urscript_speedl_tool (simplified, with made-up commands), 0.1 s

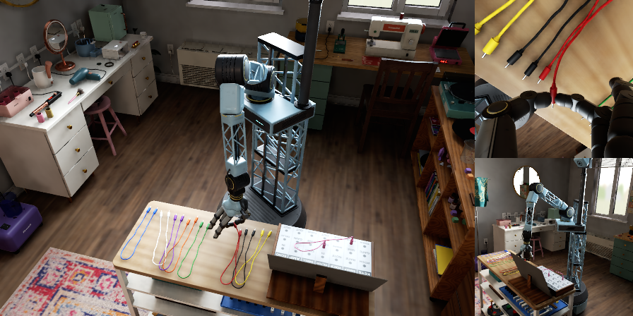R -21 1367 1172, -7 100 -4, -89 -8 -44, 4, tips 0 -16 157, 30 106 171, 0 12 159, -30 105 171. Base. Camera 1410, 0 63 77, 100 0 0

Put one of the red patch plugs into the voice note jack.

speedl(in_tool([0.005, 0.001, -0.010, 0.00, 0.00, 0.00]), a=5)
rq_move(255)
set_thumb([0.000, 0.012, 0.003])
set_index([0.000, -0.021, 0.004])
set_middle([0.000, 0.000, 0.000])
set_ring([0.000, -0.020, 0.003])
set_base([0.000, 0.000, 0.00])
